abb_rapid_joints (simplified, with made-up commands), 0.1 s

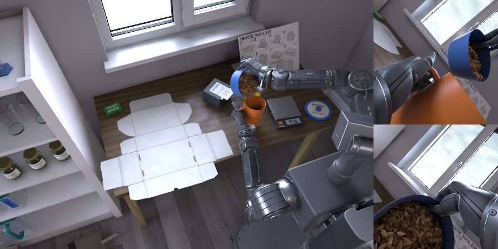R joints 108 24 -104 91 25 -39 88, 673 33 294, 61 28 -74, 67 31 67, 0, tips 14 33 105, 17 44 106, 4 42 105, -10 38 102, -24 40 92. L joints 7 -6 -16 105 -24 -16 109, 593 35 132, 68 -72 13, -72 -69 -7, 0, tips 45 -84 65, 19 -38 47, 4 -37 44, -10 -35 39, -24 -36 47. Torso joints 604. Base. Camera -175 559 1261, 55 -16 -82, -33 -94 -3
T_ROB_R: MoveAbsJ [108.0,23.5,-104.2,90.8,24.8,-39.0,87.5], v10, fine, tool0;
T_ROB_R: g_MoveTo 0.0;
T_ROB_R: Set_thumb [14.1,33.4,104.7];
T_ROB_R: Set_index [17.0,44.1,105.9];
T_ROB_R: Set_middle [4.0,42.2,105.0];
T_ROB_R: Set_ring [-9.9,38.4,101.6];
T_ROB_R: Set_little [-23.5,39.5,92.1];
T_ROB_L: MoveAbsJ [6.6,-6.4,-15.7,105.0,-23.7,-15.6,108.7], v10, fine, tool0;
T_ROB_L: g_MoveTo 0.0;
T_ROB_L: Set_thumb [45.3,-83.7,65.4];
T_ROB_L: Set_index [19.1,-38.0,46.9];
T_ROB_L: Set_middle [4.2,-37.0,44.1];
T_ROB_L: Set_ring [-10.5,-35.3,39.5];
T_ROB_L: Set_little [-24.0,-36.3,46.6];
Set_torso [603.7];
Set_base [0.0,0.0,0.0];

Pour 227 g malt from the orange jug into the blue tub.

T_ROB_R: MoveAbsJ [107.2,23.5,-104.0,90.8,22.5,-39.0,89.1], v40, fine, tool0;
T_ROB_R: Set_thumb [16.7,64.4,87.2];
T_ROB_R: Set_index [16.2,25.3,96.7];
T_ROB_R: Set_middle [3.7,35.5,101.2];
T_ROB_R: Set_ring [-9.3,35.3,99.9];
T_ROB_L: MoveAbsJ [6.6,-6.5,-15.8,105.3,-23.6,-15.9,108.8], v20, fine, tool0;
T_ROB_L: Set_thumb [45.9,-83.8,65.4];
T_ROB_L: Set_index [19.6,-39.1,47.4];
T_ROB_L: Set_middle [4.1,-39.1,44.9];
T_ROB_L: Set_ring [-10.6,-36.7,39.4];
T_ROB_L: Set_little [-24.1,-36.7,46.8];
